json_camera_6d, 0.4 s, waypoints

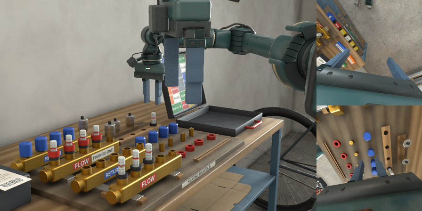R -19 -18 1411, 0 97 23, -84 -12 53, 32. L 33 -28 617, 0 97 24, 20 23 -95, 110. Base. Camera 480, 0 -97 -24
{"right": {"position": [-0.019, -0.018, 1.411], "rotation": [-0.545, 0.195, -0.815, -0.839, -0.123, 0.531], "gripper": 0.032}, "left": {"position": [0.033, -0.028, 0.617], "rotation": [0.979, -0.050, 0.199, 0.205, 0.231, -0.951], "gripper": 0.110}, "base": [0.000, 0.000, 0.000]}

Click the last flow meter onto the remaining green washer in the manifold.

{"right": {"position": [-0.017, -0.008, 1.570], "rotation": [-0.545, 0.199, -0.814, -0.838, -0.127, 0.530], "gripper": 0.032}, "left": {"position": [0.033, -0.028, 0.617], "rotation": [0.979, -0.050, 0.199, 0.205, 0.231, -0.951], "gripper": 0.110}, "base": [0.000, 0.000, 0.000]}
